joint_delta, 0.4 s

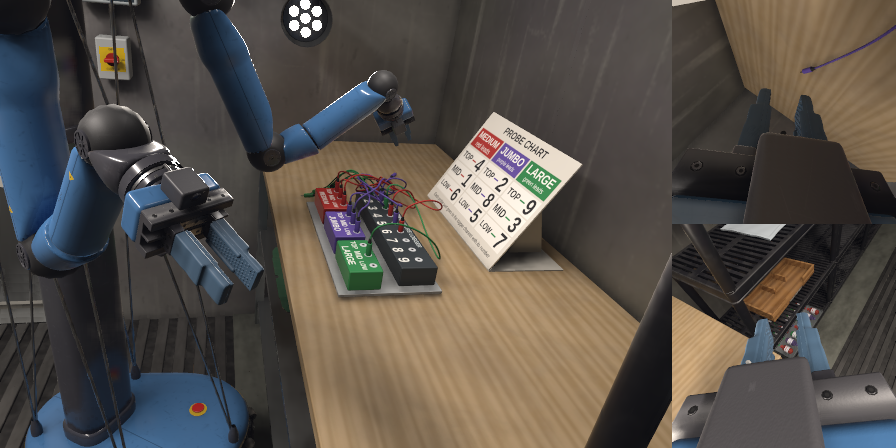R joints 17 0 143 0 -75 0, 524 -353 309, 89 -28 -37, -30 -95 0, 27. L joints 44 16 110 -25 -88 -104, 406 655 181, 11 69 -71, -76 -40 -51, 27. Torso joints 677. Base. Camera 752 -704 581, -32 84 -44, 91 40 10

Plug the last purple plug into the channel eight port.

L554519345454625287500 B500500500
